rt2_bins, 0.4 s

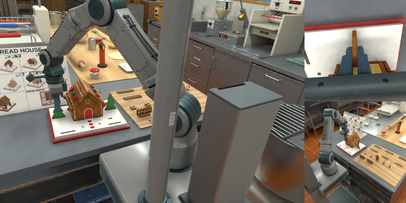R 532 280 79, 0 0 -100, 100 -6 0, 7. Base. Camera -429 406 603, 75 -47 -46, -50 -87 8

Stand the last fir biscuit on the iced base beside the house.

0 128 128 129 128 128 128 208 128 128 128
